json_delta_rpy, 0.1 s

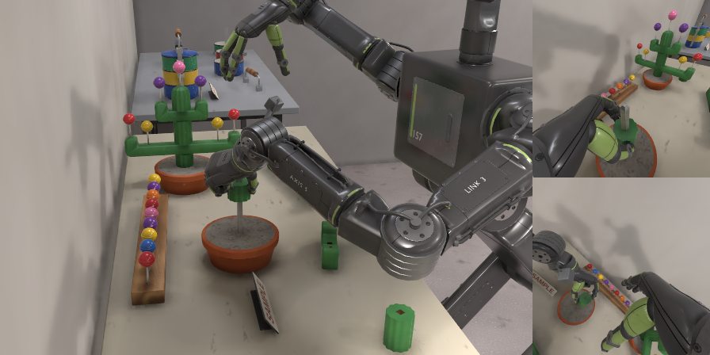R 414 -157 385, 0 0 -100, 100 0 0, 96, tips 15 -12 123, 21 106 124, 4 106 125, -13 107 122, -28 104 102. L 475 -110 167, -35 -43 -83, -77 64 -1, 42, tips 15 -15 124, 23 -72 126, 7 -72 125, -10 -42 58, -22 -40 54. Base. Camera 769 904 640, -30 -87 -40, -94 33 0

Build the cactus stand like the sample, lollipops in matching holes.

{"left": {"position": {"x": -0.2, "y": 0.3, "z": -17.3}, "grip": 0.27}}
